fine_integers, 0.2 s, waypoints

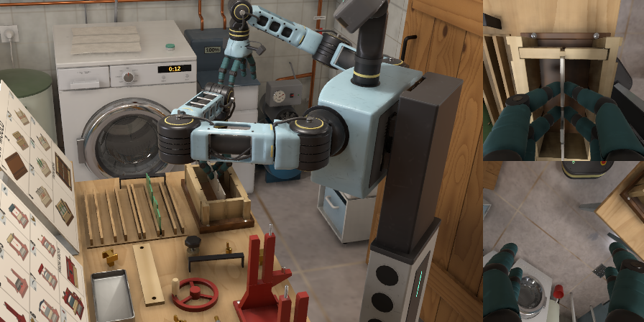R 538 -206 229, 0 0 -100, 0 100 0, 112, tips 19 -66 131, 19 66 131, -19 66 131, -19 -66 131. L 420 85 82, 3 3 -100, -66 -75 -4, 0, tips 19 5 131, 19 -8 131, -19 -8 131, -19 6 130. Base. Camera -449 1347 955, 46 -75 -48, -84 -54 4
53832,-20648,22859,0,-31396,4,11170,1859,-6584,13116,1857,6568,13122,-1857,6568,13122,-1857,-6568,13122,41980,8457,8229,-29063,11006,-271,0,1856,541,13066,1857,-810,13072,-1857,-783,13064,-1857,577,13026,0,0,0

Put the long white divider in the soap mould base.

53828,-20630,22863,0,-31406,8,11170,1859,-6583,13116,1857,6567,13123,-1857,6567,13123,-1857,-6567,13123,41978,8456,7579,-29066,11009,-268,2,1856,-1568,11860,1857,2433,10825,-1857,2406,10907,-1857,-2334,10992,-1,-5,-1
